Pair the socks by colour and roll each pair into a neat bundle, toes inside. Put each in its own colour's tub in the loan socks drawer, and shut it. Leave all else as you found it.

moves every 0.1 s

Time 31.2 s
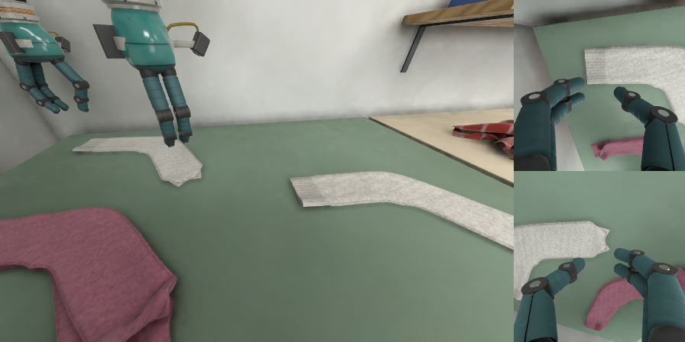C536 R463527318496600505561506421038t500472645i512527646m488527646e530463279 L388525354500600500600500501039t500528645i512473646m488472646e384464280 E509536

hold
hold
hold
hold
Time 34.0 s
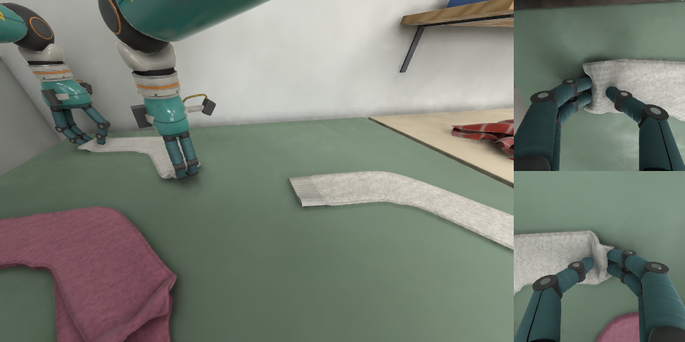C536 R460550324494600508559509420015t500485645i512517646m488517646e521476275 L387548356500600500600500508017t500517645i512483646m488483646e390476284 E509536

R498502503t500504500i500497501m500497501 L503501501t500497501i500504500m500504500
R498502503t500504500i500497501m500497501 L503501501t500497500i500504500m500504500
R498503504t500504500i500496500m500496500 L503502501t500496500i500504500m500504500
R498502503t500504500i500496500m500496500 L503501501i500504500m500504500
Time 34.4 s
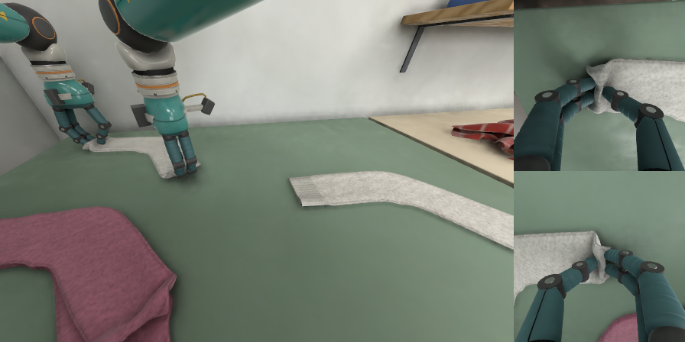C536 R459550325494600508559510420007t500489645i512513646m488513646e519476274 L388549357500600500600500508008t500512645i512487646m488487646e390476284 E509536

R498499502t500504500i500496500m500496500 L502498500t500497501i500504500m500505500
R499495501t500504501 L500494500t500497501i500505500m500505500
R500490500t500504500i500496500m500496500 L499489501t500497501i500505500m500505500
R501485500t500505500i500496500m500496500 L501485500t500495500i500505500m500505500
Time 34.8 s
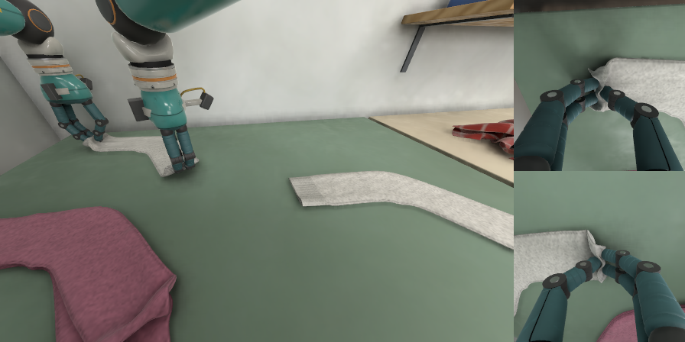C536 R459547325494599508559510420000t500493646i512510646m488510646e519475274 L389545357500600500600500508000t500509646i512492647m488492647e390474283 E509536

R503478499t500506499i500496500m500496500 L505478498t500495500i500505500m500505500
R506471498i500495500m500495500 L508471497t500494500i500505500m500505500
R508466497t500502499i500494500m500495500 L511466496t500494499i500506499m500506499
R508463497i500493499m500494499 L513464496t500497499i500505499m500505499
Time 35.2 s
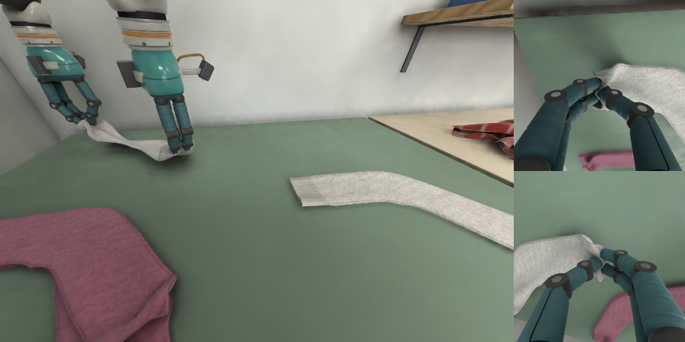C536 R461533324494599508559510420000t500493647i512509648m488509648e526468278 L393532355500600500600500508000t500507647i512493648m488493648e386468281 E509536

R509462497i500492499m500493499 L513463495t500486493i500511495m500512495
R509464497i500492499m500492499 L512463495t500475486i500519490m500520490
R508469497t500508496i500493497m500494497 L511468496t500468479i500525486m500526485
R506476498t500520490i500485492m500486493 L508477497
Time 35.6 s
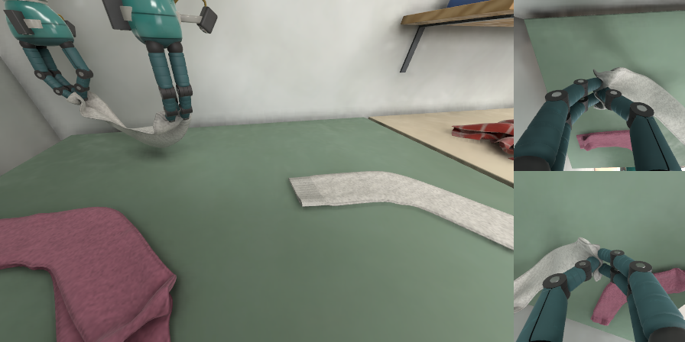C536 R465519323494599508559510420000t500491647i512506648m488506648e533459280 L398517353500600500600500508000t500505646i512494647m488494648e384461280 E509536

R503487499t500531482i500477487m500479488 L505488499
Rt500533479i500474485m500476486 L501496500
R500501500
hold
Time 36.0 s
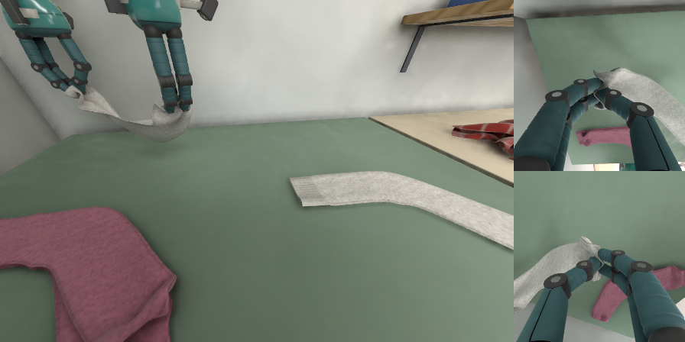C536 R465516322494600508559510420000t500493646i512506648m488505647e534457280 L398515353500600500600500508000t500505646i512495647m488495648e385460280 E509536

L500500500
hold
B498497503
B494492509
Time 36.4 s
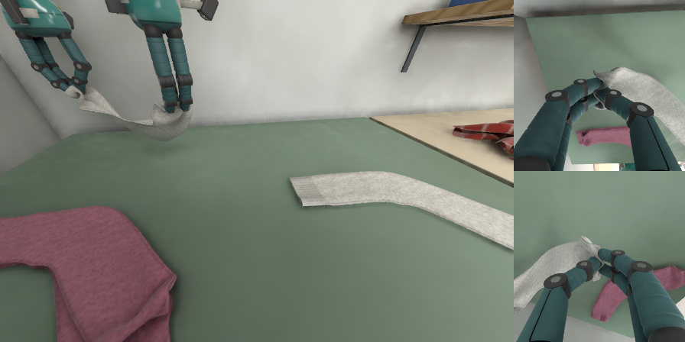C536 R466517323494600508559510419000t500493646i512506648m488505647e534456280 L398515353500600500600500508000t500505646i512495647m488495648e385459280 E509536

B490485517
B486479524
B482473530
B479469535
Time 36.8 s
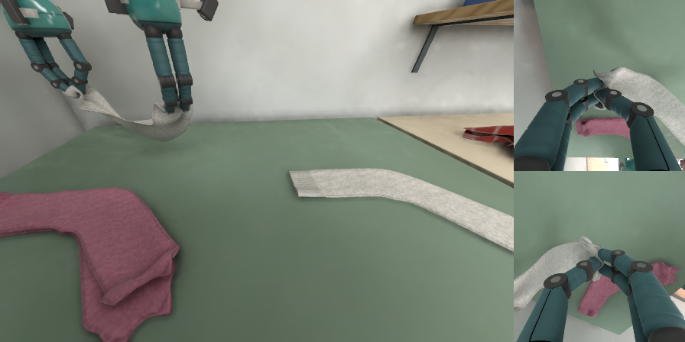C536 R466517323494600508559510420000t500493646i512506648m488505647e533457281 L398515353500600500600500508000t500505646i512495647m488495648e384460283 E509536

B478467538
B477466539
B478466538
B479467537
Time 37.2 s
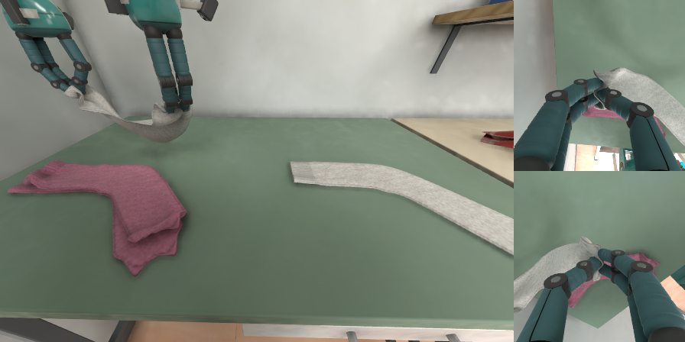C536 R466517323494600508559510420000t500493646i512506648m488505647e533457281 L398515353500600500600500508000t500505646i512495647m488495648e384460283 E509536

B481471533
Lm500525486 B484476528
B487481522
B491487515
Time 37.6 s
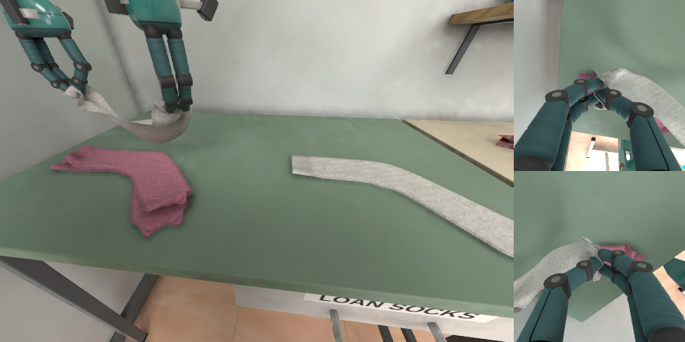C536 R465516323494599508559510420000t500493646i512506648m488505647e533457281 L398515353500600500600500508000t500505646i512495647m488495648e384460280 E509536

hold
hold
hold
hold
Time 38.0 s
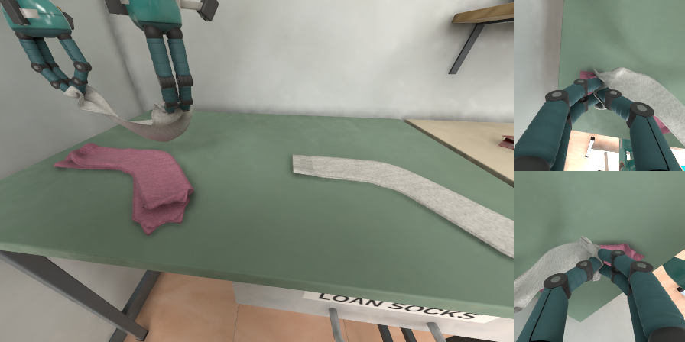C536 R466517323494600508558510419000t500493646i512506648m488505647e534457280 L398515353500600500600500508000t500505646i512495647m488495648e385460280 E509536

hold
hold
hold
hold
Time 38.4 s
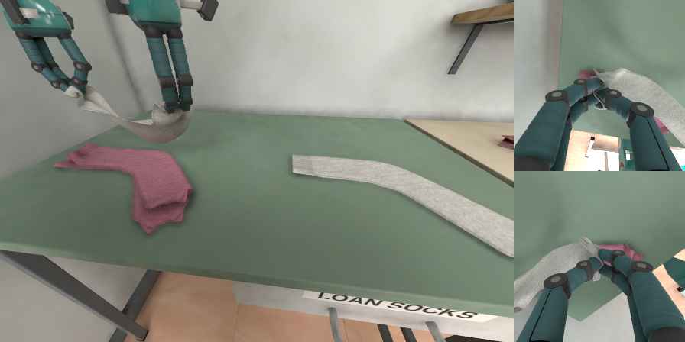C536 R466517323494600508558510420000t500493646i512506648m488505647e534457280 L398515353500600500600500508000t500505646i512495647m488495648e385460280 E509536

hold
hold
hold
hold
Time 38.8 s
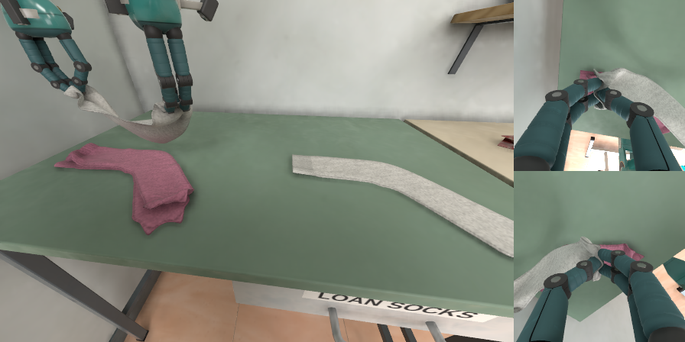C536 R466517323494600508559510420000t500493646i512506648m488505647e534457280 L398515353500600500600500508000t500505646i512495647m488495648e385460280 E509536

hold
hold
R513500497501501499500 L514500498501501499500
R527500494502501498500 L529500497502502499500
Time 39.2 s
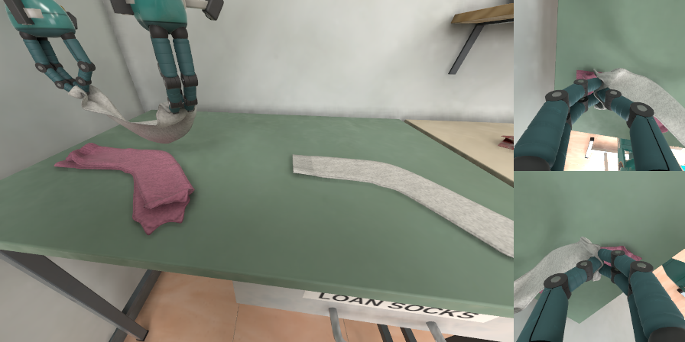C536 R470517322495599509558510419000t500493646i512506648m488505647e537456281 L403515352501600501600499507000t500505646i512495647m488495648e385460280 E509536

R540500491502502498500 L541500496503502499500
R546500489502502498500 L549500495504503498500
R549501488502502497500 L552500494504503497500
R549501488502502496500 L553501494504503497500
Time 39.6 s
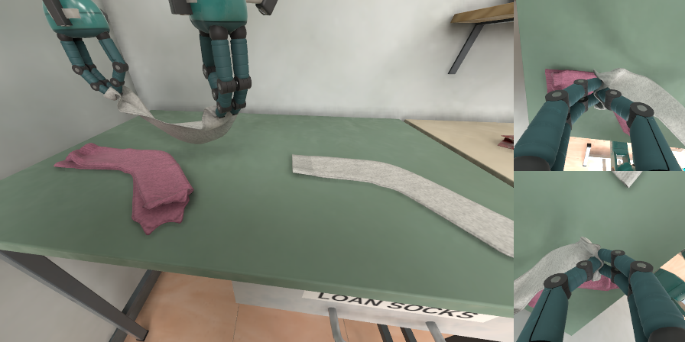C536 R490517317499599513556511418000t500493646i512506648m488505647e557454283 L423515350504600507600496503000t500505646i512495647m488495648e386460281 E509536

R550501488502503496500 L554501494503503497500
R550501488502503497500 L553501494503503497500
R550501488503502497500 L553501494504503497500
R550501488503502497500 L553501493504503497500
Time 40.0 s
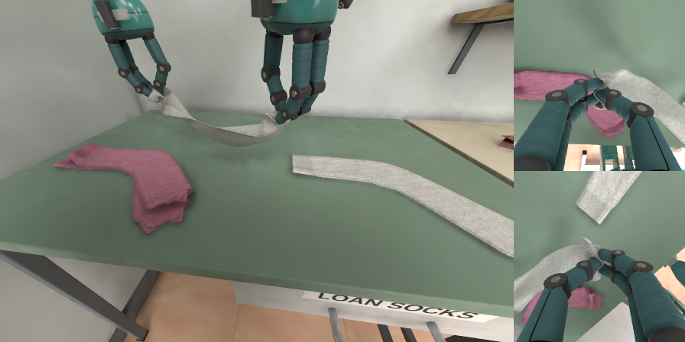C536 R512517312504598518553513416000t500493646i512506648m488505647e578452279 L447516348508599512600492498000t500505646i512495647m488495648e391462286 E509536

R550501488502502497500 L552500494504503497500
R550501489502502496500 L552501494504503498500
R549501489502503496500 L552501494504503498500
R549501488502503497500 L552501494504504497500
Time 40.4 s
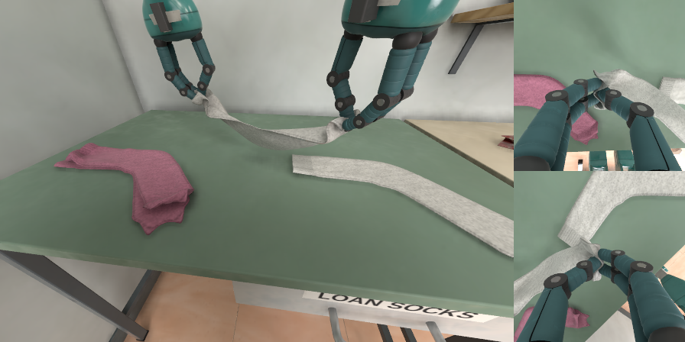C536 R534518307509597521551514415000t500493646i512506648m488505647e596450271 L470516346512598517599489493000t500505646i512495647m488495648e402465292 E509536

R550501488502502497500 L552500494504504497500
R550501488503502496500e535493471 L552501493504503498500
R549501489503503496500e533492468 L552501494504503498500e534500511
R549501488502503497500e532495465 L552502494504503497500
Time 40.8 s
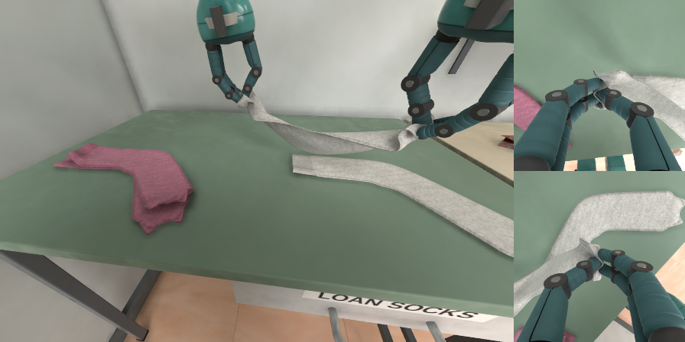C536 R556518302515596525548515414000t500493646i512506648m488505647e612448258 L493517343516596523598487487000t500505646i512495647m488495648e415466297 E509536

R550501488502502497500e530496462 L553500494504503497500
R550502488502502496500e529497461 L552503493503503498500
R550500488503503496500e525495459 L552499494504503497500
R550502488503503497500 L552502494504503497500
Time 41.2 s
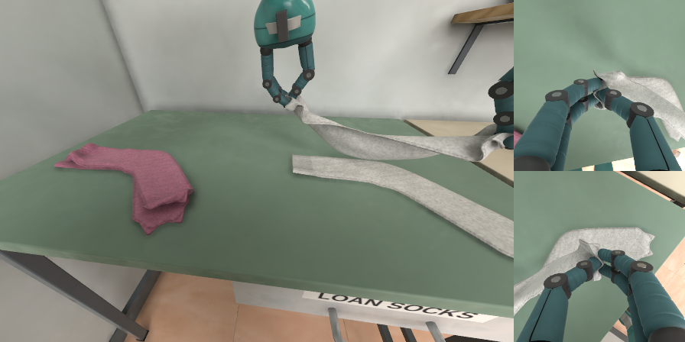C536 R578519297520594528546516413000t500493646i512506648m488505647e625446241 L517517341521594527597484482000t500505646i512495647m488495648e433467300 E509536

R548503489503502497500 L551502494505503497500
R545508489502502496500 L547509494504503498500
R531518493 L533518496
R514527497 L514527498501501500500
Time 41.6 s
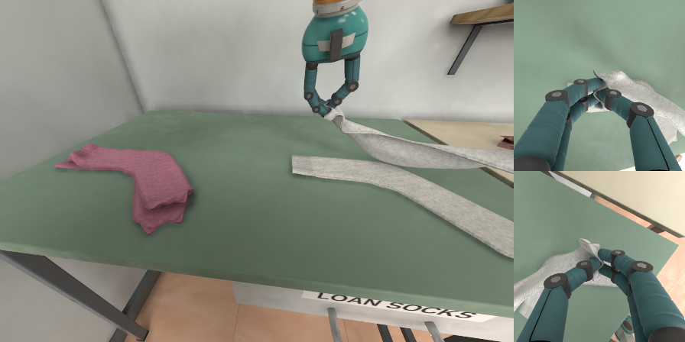C536 R594523293524592530544517412000t500493646i512506648m488505647e631447226 L533521339524592530596483478000t500505646i512495647m488495648e448469299 E509536

R503530498499501501500 L502531499499501500500
R498529497498501502500 L497528497498500501500
R495527495496500503500e500507507 L495527494496500503500
R494524493494500505500 L494524493494500505500
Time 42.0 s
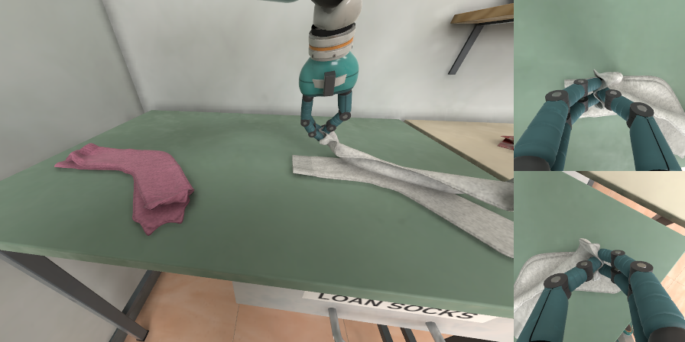C536 R593537291521594526543515411000t500493646i512506648m488505647e631451228 L533535337521594526596485478000t500505646i512495647m488495648e450476298 E509536

R493522491492500506500 L493522491492500507500
R492520490491500508500 L492520490491500508500
R492517490489500509500 L492518490489500509500
R492514491488500510500 L493515491488500510500
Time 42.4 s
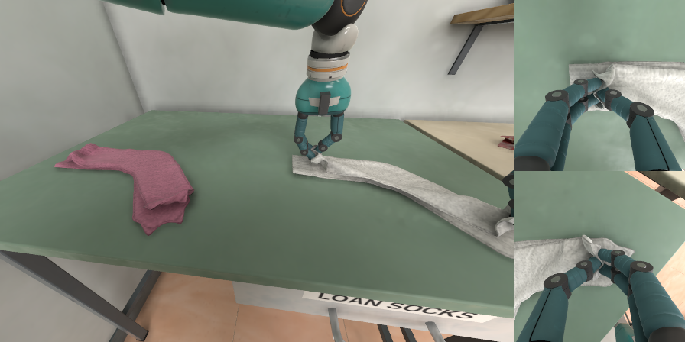C536 R590545286509599511542506409000t500493646i512506648m488505647e631454231 L529544333509599511598494480000t500505646i512495647m488495648e455479297 E509536

R493511492489500509500 L494510492489500509500
R495508494491499508500 L495507493491500507500
R497504497 L496504496495500504500
R499501499498500501500
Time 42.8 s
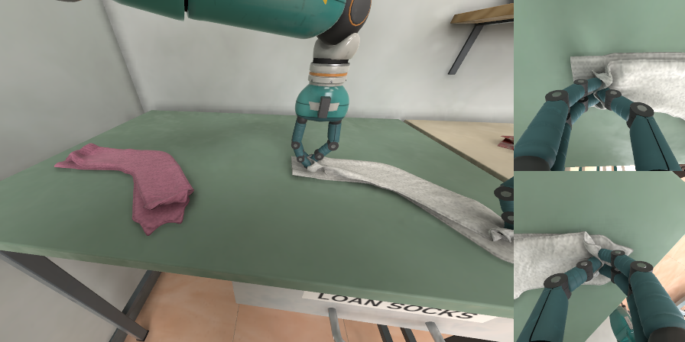C536 R588548284500600501542500409000t500493646i512506648m488505647e630456232 L527547330500600500598500480000t500505646i512495647m488495648e462479295 E509536

hold
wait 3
R500500499t500531480i500475486m500477487 L499500501t500471480m500524486
R501500498t500518489i500487492m500489493 L498500501t500484489i500512493m500512492
R501500497t500491498i500511498m500512499 L498500501t500510498i500488499m500488499
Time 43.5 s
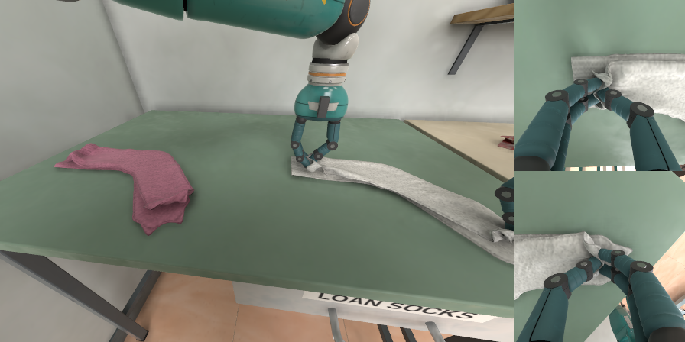C536 R588548284500600500542500409000t500493646i512506648m488506647e630456232 L527547330500600500598500480000t500505646i512495647m488495647e462479295 E509536

R501500497t500476500i500523499m500525500 L498500500t500527500i500476500m500476500
R501500498t500468500i500531499m500526500 L497499500t500529501i500468500m500468500
R501498497t500473500i500525500m500525500 L497498501t500527501
R502495497t500487500i500513500m500513500 L497495501t500513500i500487500m500487500
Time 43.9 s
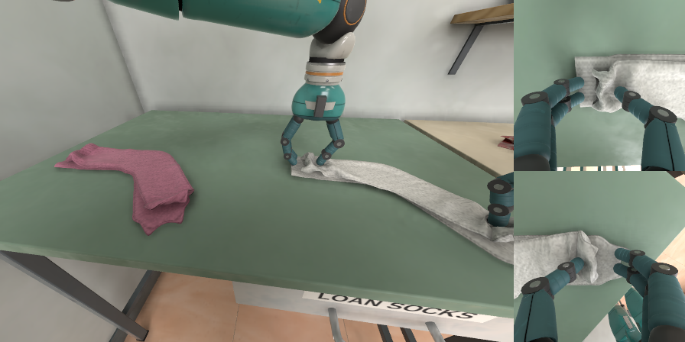C536 R588548282500600500542500409047t500466646i512532646m488530647e631456231 L525546330500600500598500480047t500532646i512468647m488468647e460479295 E509536

R502492498t500496500 L497492500m500496500
R501485498 L498485500t500501500
R500478499 L499478500
R499470500 L498470499
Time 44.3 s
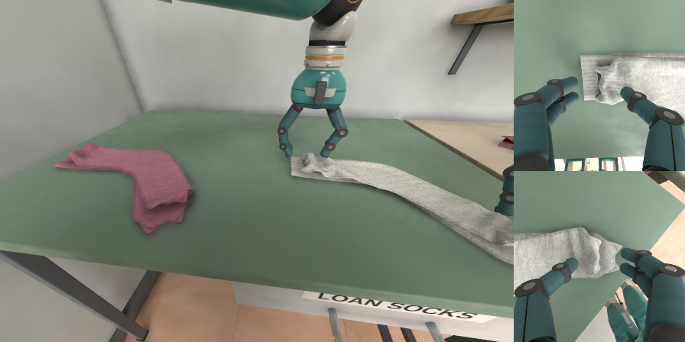C536 R589541281500600500542500409057t500462646i512536647m488536647e631452228 L525540330500600500598500480056t500537646i512464647m488464647e458476297 E509536

R499466498 L496466498500499500500
R499473498 L492472496500494500500
R500486498500500501500 L490483493500488500500
R500493499501500501500 L488492493500484500500
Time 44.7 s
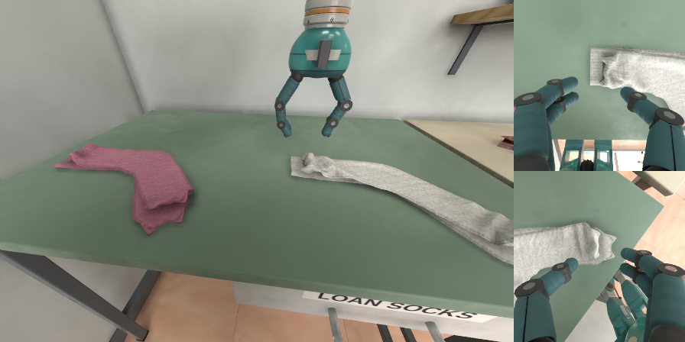C536 R589531281500600500542500409057t500462646i512536647m488536647e632448224 L522529329500600501599500486056t500537646i512464647m488464647e453470299 E509536

R500496499 L488495493500482500500
R500498499 L487497492501482499500
R500498499501500500500 L486498492501481499500
R500498499 L485499491500481499500
